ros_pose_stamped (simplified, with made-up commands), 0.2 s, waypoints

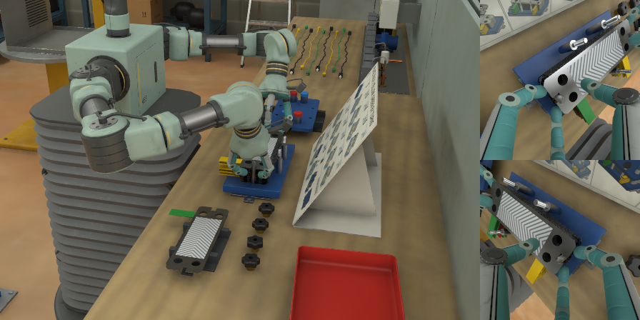R 461 -243 76, 1 52 -86, -1 -86 -52, 51, tips 0 -43 147, 21 21 147, -21 20 147. L 460 -27 75, 0 -52 -86, 1 -86 52, 51, tips 0 43 146, 21 -19 147, -21 -19 147. Base. Camera 684 -1395 692, -19 87 -46, 97 22 1
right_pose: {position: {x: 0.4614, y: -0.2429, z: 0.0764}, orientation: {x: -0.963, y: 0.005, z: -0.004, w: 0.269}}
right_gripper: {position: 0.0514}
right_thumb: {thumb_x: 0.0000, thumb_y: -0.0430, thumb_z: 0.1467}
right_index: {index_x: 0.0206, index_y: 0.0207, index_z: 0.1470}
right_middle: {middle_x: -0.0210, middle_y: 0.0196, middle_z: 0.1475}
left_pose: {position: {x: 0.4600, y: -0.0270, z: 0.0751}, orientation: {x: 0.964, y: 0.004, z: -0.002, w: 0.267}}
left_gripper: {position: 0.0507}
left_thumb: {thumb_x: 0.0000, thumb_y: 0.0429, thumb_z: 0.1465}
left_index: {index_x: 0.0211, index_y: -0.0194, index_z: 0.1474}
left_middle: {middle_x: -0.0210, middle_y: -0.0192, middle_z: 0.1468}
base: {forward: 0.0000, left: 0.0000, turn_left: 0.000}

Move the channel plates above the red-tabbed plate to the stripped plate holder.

right_pose: {position: {x: 0.4600, y: -0.2385, z: 0.1046}, orientation: {x: -0.961, y: 0.002, z: 0.000, w: 0.276}}
right_gripper: {position: 0.0357}
right_thumb: {thumb_x: 0.0000, thumb_y: -0.0432, thumb_z: 0.1463}
right_index: {index_x: 0.0204, index_y: 0.0117, index_z: 0.1466}
right_middle: {middle_x: -0.0207, middle_y: 0.0123, middle_z: 0.1460}
left_pose: {position: {x: 0.4592, y: -0.0319, z: 0.1041}, orientation: {x: 0.961, y: 0.005, z: 0.001, w: 0.277}}
left_gripper: {position: 0.0354}
left_thumb: {thumb_x: 0.0000, thumb_y: 0.0427, thumb_z: 0.1463}
left_index: {index_x: 0.0211, index_y: -0.0118, index_z: 0.1468}
left_middle: {middle_x: -0.0203, middle_y: -0.0102, middle_z: 0.1459}
